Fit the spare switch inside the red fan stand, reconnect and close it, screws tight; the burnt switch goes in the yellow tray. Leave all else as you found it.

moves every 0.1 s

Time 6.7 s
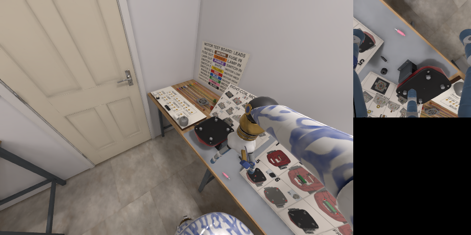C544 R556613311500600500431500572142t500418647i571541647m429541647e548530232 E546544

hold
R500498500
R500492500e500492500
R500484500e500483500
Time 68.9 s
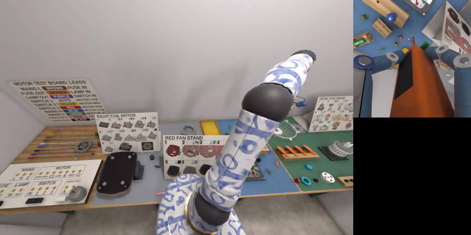C545 R612602360497600497401497487037t500479645i527514645m474511645e551542305 E485545

R554520506501497499500
R554520506501498499500
R553522506500498499500
R548528505500497499500
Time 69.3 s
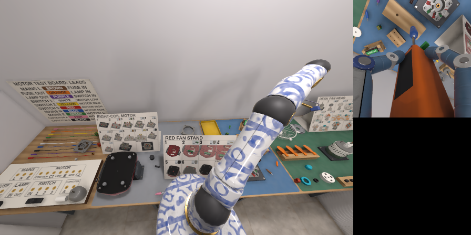C545 R632610362497600497401497484037t500479645i527514645m474511645e569556314 E485545

R541534505500497499500
R534541504501497499500
R528548504501498499500
R521550503500498499500
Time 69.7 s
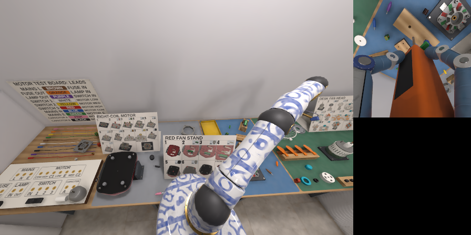C545 R648630363498600497402497480037t500479645i527514645m474511645e582572318 E485545

R515548503
R508536502501499499500
R503524501
R500511500
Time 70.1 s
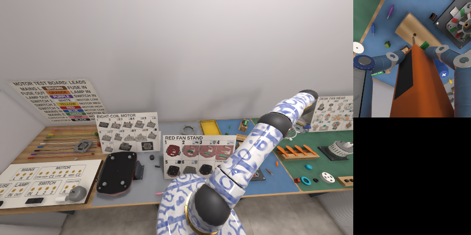C545 R651644364498600497402497478037t500479645i527514645m474511645e585577320 E485545

hold
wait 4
R499498500
hold
hold
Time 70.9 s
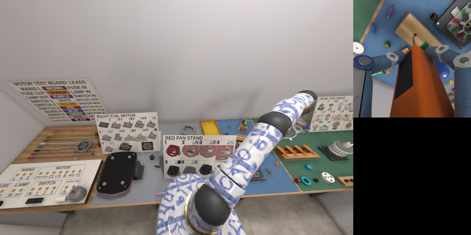C545 R651645364499600497402498478037t500479645i527514645m474511645e584577320 E485545

hold
R498502500
R497505499
R496509499
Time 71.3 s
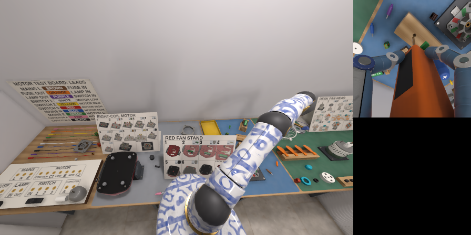C545 R650647364499600497402498479037t500479645i527514645m474511645e584576320 E485545

R496513499
R498515500
R499515500
R500515500
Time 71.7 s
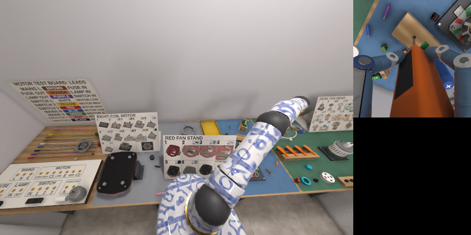C545 R649654364498600497402498478037t500479645i527514645m474511645e583576320 E485545

R500515500
R500518500
R500527500
R500535500499500501500
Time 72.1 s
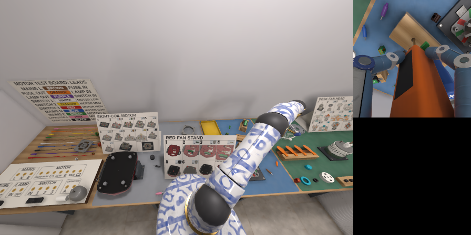C545 R649662364498600497402497479037t500480645i527515645m474511645e584578321 E485545

R502530502
R500509499
R500503499
hold
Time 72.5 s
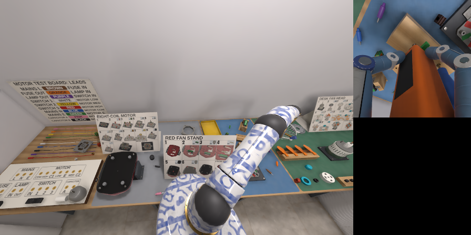C545 R649667364498600497402497479036t500480645i527515645m474511645e585581322 E485545

R500499500
hold
hold
R500500500t500508497i487493496m512495496
Rt500499500i499500500m501500500
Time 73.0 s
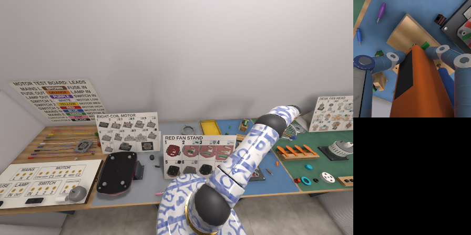C545 R649667364498600497402497479037t500480645i527515645m474512645e585581322 E485545

R500499500i501500500m499500500
Rt500499500i501501500m499501500
Rt500498499i501501499m499501499
Rt500497500i502501500m498501500
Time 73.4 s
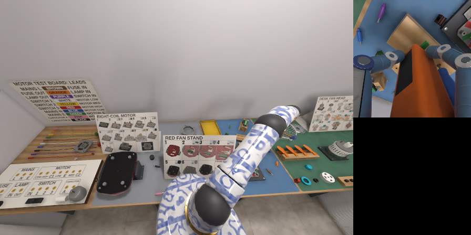C545 R649667364498600497402498479041t500478645i529516646m472512646e585581322 E485545

Rt500487501i508505500m493506500
R500500500t500485502i508506501m492507501
Ri506504501m494506501
Rt500493501i501501501m498503501
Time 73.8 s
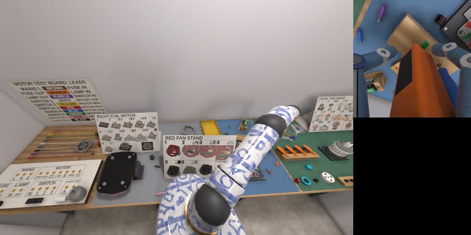C545 R649667364498600497402497479062t500463646i536521646m465518646e585581322 E485545

Ri498499500
Rt500498500
hold
hold
R500492500
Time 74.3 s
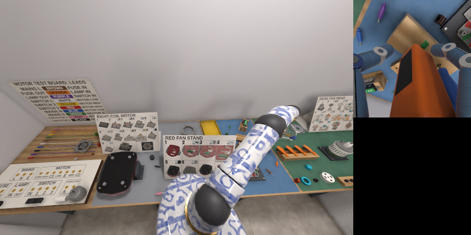C545 R649667364498600497402497479064t500460647i535520646m465519647e585581322 E485545

R500483500
R500469500
R499458499
R499450499
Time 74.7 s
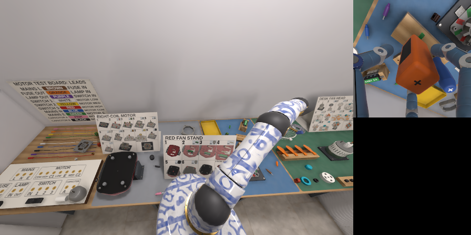C545 R649652364498600497402498478064t500460647i535520646m465519647e584577320 E485545

R499447499
R498449499
R497454498
R497465497
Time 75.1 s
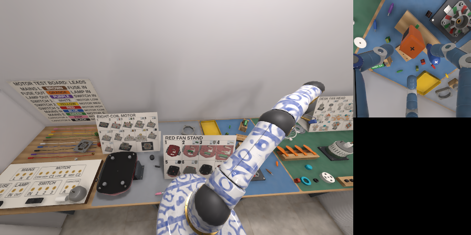C545 R649631363499600497402498479064t500460647i535520646m465519647e583573318 E485545

R498478497
R499490498
hold
hold
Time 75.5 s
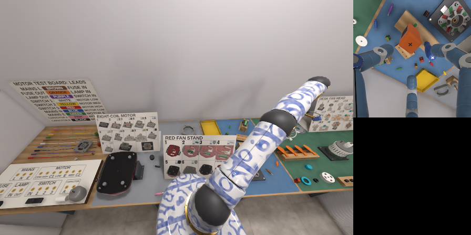C545 R648627363498600497402498479064t500460647i535520646m465519647e583572317 E485545

hold
hold
B500501500
B499505500
B497510500
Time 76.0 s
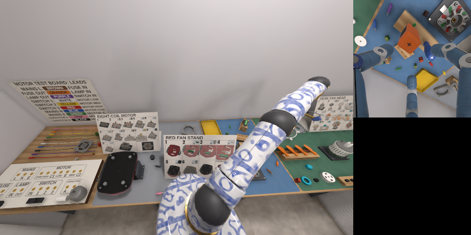C545 R648627363498600497402497479064t500460647i535520646m465519647e583572317 E485545

B496516500
B495521500
B494526500
B492530500
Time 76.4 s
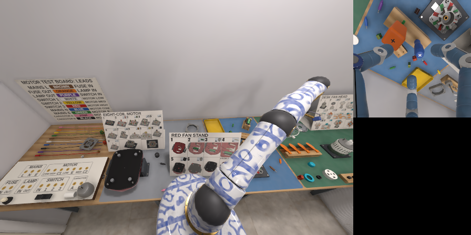C545 R648627363498600497402497479064t500460647i535520646m465519647e585572318 E485545

B491535500
B490539500
B490543500
B489546501
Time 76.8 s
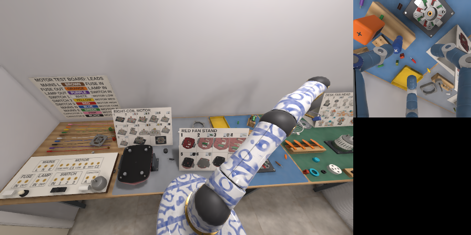C545 R648627363498600497402498479064t500460647i535520646m465519647e586572319 E485545

B488549501
B487552500
B487553500
B486554500
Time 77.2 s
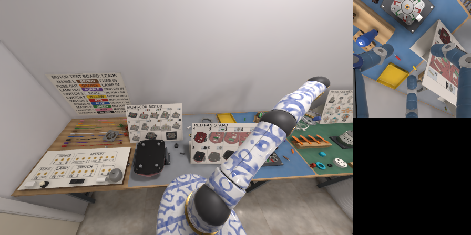C545 R648627363498600497402497479064t500460647i535520646m465519647e583572317 E485545

B486554500
B487555500
B487555500
B487553500
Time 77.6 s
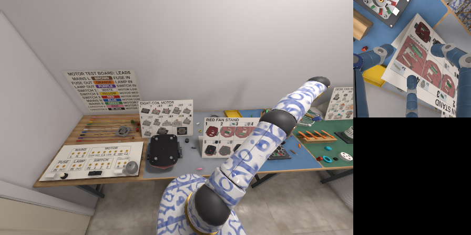C545 R648627363498600497402498479064t500460647i535520646m465519647e583572317 E485545

B487552500
B487550501
B488547501
B489544500
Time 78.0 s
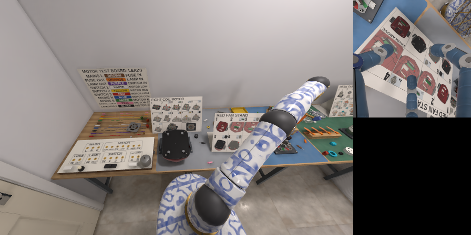C545 R648627363498600497402498479064t500460647i535520646m465519647e586572319 E485545

B490541500
B491537500
B492532500
B493527500
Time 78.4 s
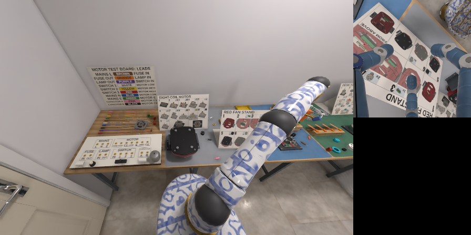C545 R648627363498600497402498479064t500460647i535520646m465519647e585572318 E485545

B494523500
B496518500
B497512500
B498507500
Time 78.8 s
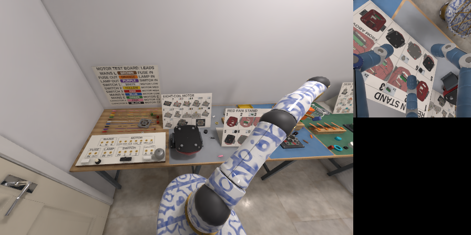C545 R648627363498600497402498479064t500460647i535520646m465519647e584572317 E485545

hold
hold
hold
hold
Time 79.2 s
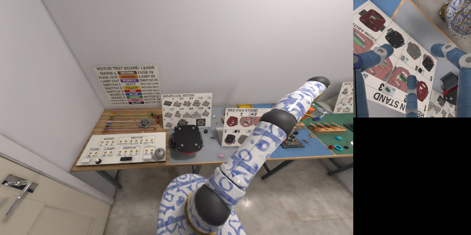C545 R648627363498600497402497479064t500460647i535520646m465519647e583572317 E485545

hold
Rt500498501i501501501m499501501
Rt500489503i509505503m491506503
Rt500474503i522513503m478513503
Rt500467501i529517501m469518500
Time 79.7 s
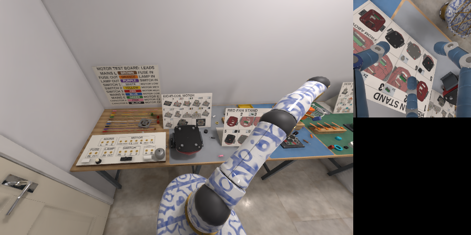C545 R648627363498600497402497479084t500449650i543525649m457525650e583572317 E485545

Rt500471498i528516497m472516497
Rm483510496
Rt500490497
hold
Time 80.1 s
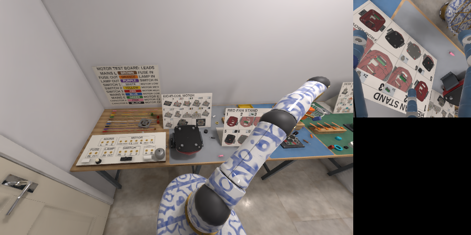C545 R648627363498600497402497479142t500420648i570540647m430540647e583572317 E485545

hold
Rt500500499
R497501500t500509500i496497500m505498500
R491503500t500513500i491495500m509495500
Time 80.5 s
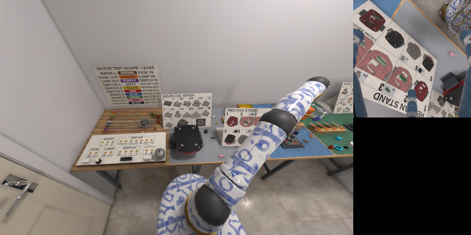C545 R648628363498600497402497479142t500420646i570540647m430540647e583572317 E485545

R480505499500499500500t500512500i490494500m510494500
R466509499500498500500t500509500i490495500m510494500
R456512499501497500500t500506500i490495500m510494500
R451513499501497500500t500505500i490494500m510494500
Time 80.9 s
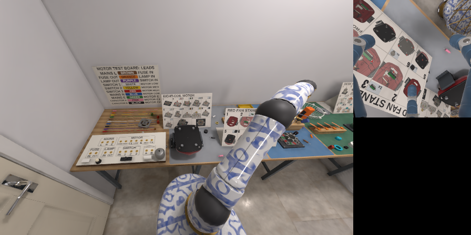C545 R635631362498600498403498476116t500434647i557533647m443533647e571558315 E485545

R450514498500497500500t500505500i490494500m510494500
R449515499500497500500t500506500i490494500m510494500
R449515499t500507500i490494500m510494500
R449514498500498501500t500508500i490494500m510494500
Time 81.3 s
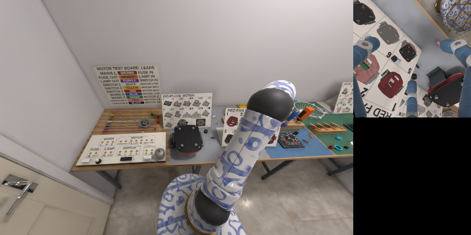C545 R613638362499600498404499472093t500441647i545526647m455526647e557546310 E485545

R449514498500497501500t500509500i490494496m510494496
R448515499500497500500t500509500i490494491m510494491
R448515500500497500500t500509500i490494488m511494488
R450514499500497501500t500509497i490494489m510495489
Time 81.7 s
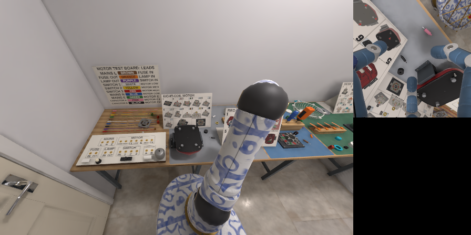C545 R590644362500600499405499468065t500451647i532518639m468518639e548541305 E485545

R450515499500497501500t500511493i490494494m510495494
R449515499500497500500t500512489i496498497m503498497
R449515499500497500500t500512489i497498499m503498499
R449514499500497501500t500511492i497499499m503498499
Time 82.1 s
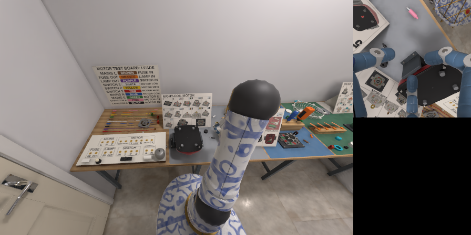C545 R568651361500600499407500464044t500466636i524514633m476514633e540538303 E485545

R450514499500497501500t500508496
R450515499500497500500t500503501i498499499m502499499
R450515499501497500500t500499502i493495497m507496497
R452513499t500497500i500499501m500500501e483500504
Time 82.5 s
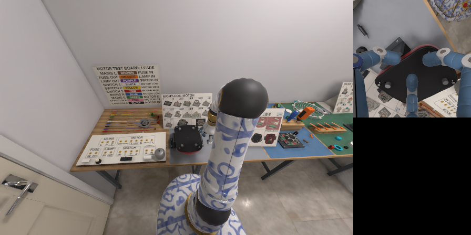C545 R546657360500600500409500459035t500472634i521512632m479512632e534537303 E485545

R460511499500498501500t500503498i501500501m499500501e485501504
R472508500500498501500
R485505500
R494501500t500501500
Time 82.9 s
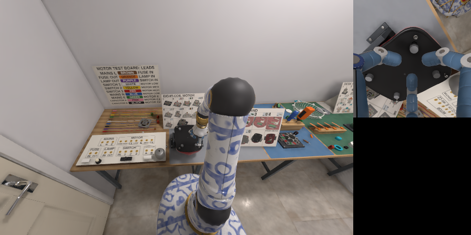C545 R534661360500600500409500458034t500475632i522512633m479512632e529538305 E485545

hold
R500500500
hold
R500502500t500501500i498500500m501500500
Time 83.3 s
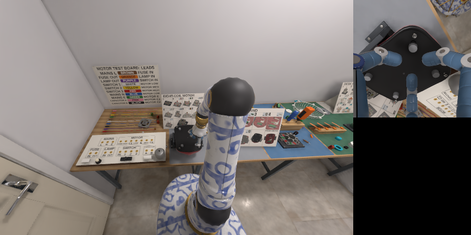C545 R533661360500600500409500458034t500475632i522512633m478512632e529538305 E485545

R500506500t500503499i495498498m504498498
R500513500t500501499i498499499m502499499
R500521499t500500501i501500500m500500501
R500524500t500499501i502501501
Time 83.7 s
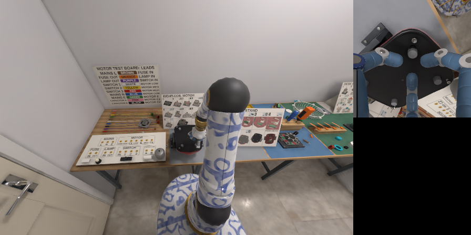C545 R533668360499600500409499458030t500476632i520511632m480511632e529540309 E485545

R500522500m499501501
R500518500
R500515500
R500511500
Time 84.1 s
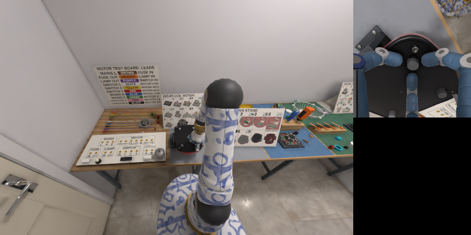C545 R533676360499600500409499458032t500476633i521512632m480512633e529544315 E485545

R500507500
R500504500
hold
R500500500
Rt500503500i498499500m502499500
Rt500505500i496498500m504497500
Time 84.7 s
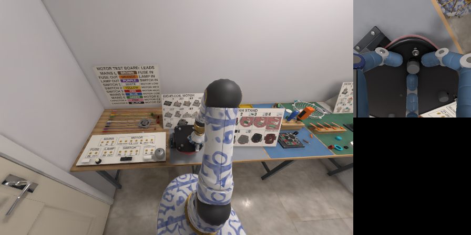C545 R533677360500600500409500458031t500476633i520512632m480512633e530545317 E485545

Rt500505500
Rt500504500i496498500m504497500
Rt500503500i496498500m504498500
Rt500503500i496498500m504498500
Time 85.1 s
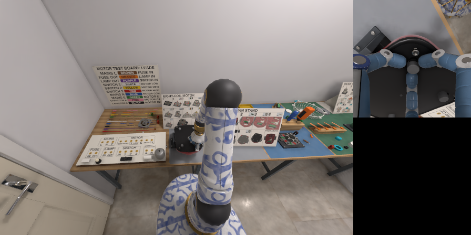C545 R533677360500600500409500458020t500482632i516509632m485509633e530545317 E485545

Rt500503500i496497500m504498500
Rt500504500i496497500m500501500
Rt500504500i501500500m499501500
Rt500499500i499500499m502500499
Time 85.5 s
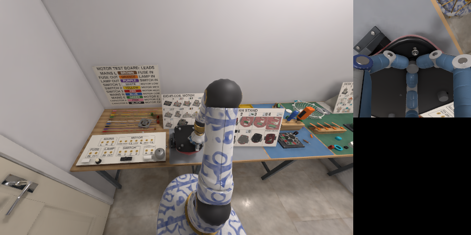C545 R533677360499600500409499458016t500486633i514508633m485509633e530545317 E485545

Rt500503497i493496495m509495495
Rt500508493i485492489m516491489
Rt500510493i485491489m515491489
Rt500509494i486493490m513493490
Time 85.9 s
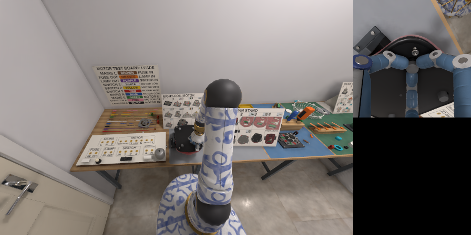C545 R533677360500600500409499458014t500485632i514508632m487507632e530545317 E485545

hold
hold
R500499500501500500500
R500498500502500500500
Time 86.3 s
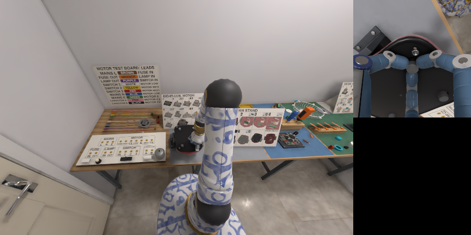C545 R533677360500600500409500458014t500486632i514508632m487507632e529544317 E485545

R500496500503500501500
R500494499504500502500
R501493500504500502500
R500493500504500502500
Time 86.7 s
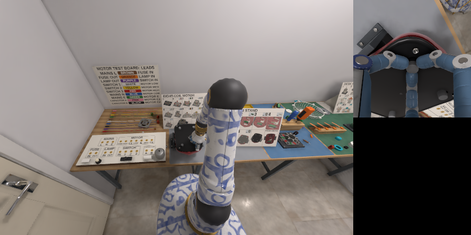C545 R533675360498600505409500458014t500486632i514508632m487507632e531543314 E485545

R500495500504500502500i485492490m514492490
R500496500t500510493i483491488m516491488
R500498499501500501500t500512492i482490486m517490486
Rt500512491i481490485m518490485
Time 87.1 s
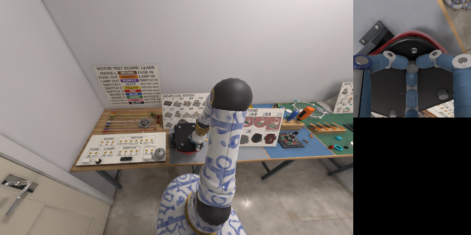C545 R533674360496600509409500458014t500486632i514507633m487507633e532541312 E485545

R500500500
hold
hold
R500496500500500500500
R500492500499500500500
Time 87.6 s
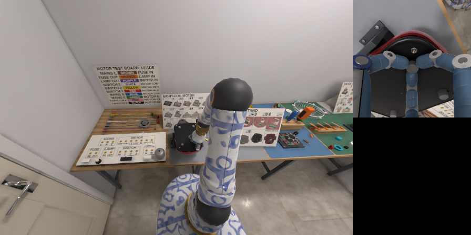C545 R533673360496600508409500458014t500486632i514507633m487507633e532541311 E485545

R496486501497499499500
R491482502496497499500
R482482504497492499500
R473484506499486500500
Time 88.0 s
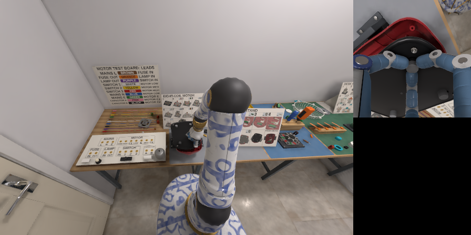C545 R527666361497600503413499450014t500486632i514507633m487507633e529539308 E485545

R465487508500482500500
R462491509500480500500
R461495510500480500500
R460498510500480501500
